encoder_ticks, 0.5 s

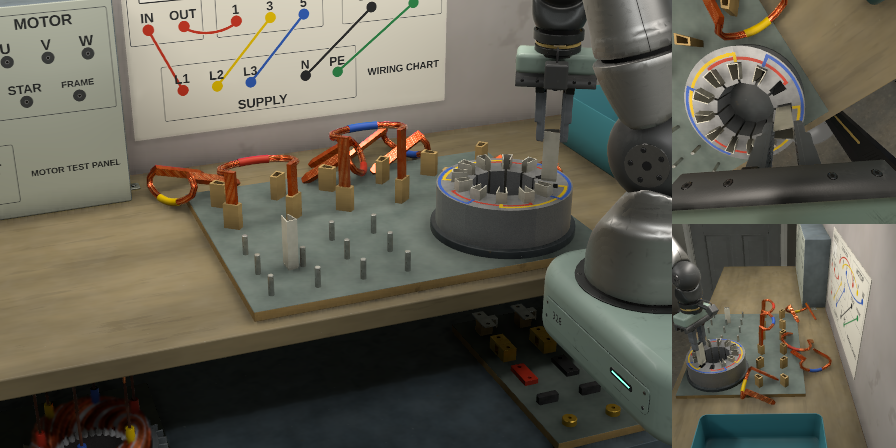R joints 50 18 -57 130 23 42 -4, -28 -360 970, 0 0 -100, -87 49 0, 22. Torso joints 532. Base. Camera 739 982 1532, -28 -86 -42, -95 32 -2
2617,2258,1402,3524,2310,2530,2007,22,532,0,0,2048

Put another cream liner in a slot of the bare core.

2627,2265,1410,3529,2322,2518,1996,20,532,0,0,2048
